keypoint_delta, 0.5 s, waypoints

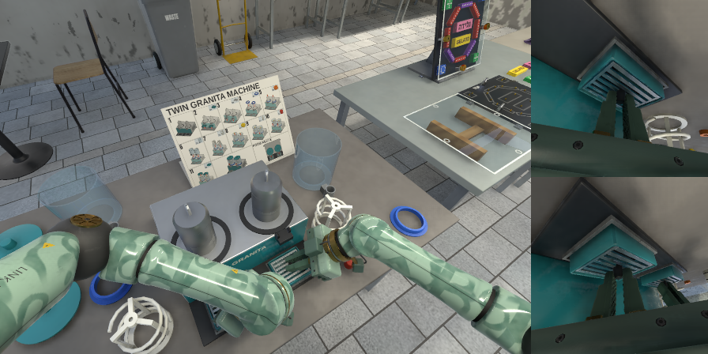R 65 608 246, -69 72 0, -1 0 -100, 11. L -87 609 161, -41 88 23, -50 0 -87, 11. Base. Head 0 49. Camera 656, 0 75 66, 100 0 0

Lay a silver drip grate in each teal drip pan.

R500504501500499517499499483 L500503500492500486509500516 B500500500 E500500
